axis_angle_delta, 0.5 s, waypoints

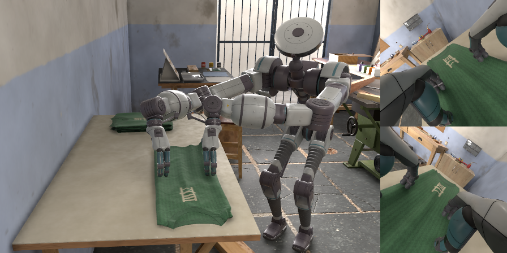R 1054 -190 42, 0 0 -100, 68 74 0, 64, tips 22 16 153, 30 100 154, 6 100 154. L 930 -49 40, -1 1 -100, -80 -61 0, 64, tips 21 -16 153, 30 -100 155, 6 -100 155. Base. Camera 2074 694 658, -77 -56 -31, -59 81 1

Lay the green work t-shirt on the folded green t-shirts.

right position: 0.0 -0.1 -1.4; rotation: -0.50 0.43 -0.75 0.7; thumb: 0.0 0.0 0.0; index: 0.0 0.0 0.0; middle: 0.0 0.0 0.0
left position: 0.0 0.0 -1.5; rotation: -0.52 -0.52 0.68 0.8; gripper: 6.4; thumb: 0.0 0.0 0.0; index: 0.0 0.0 0.0
base: 0.0 0.0 0.0
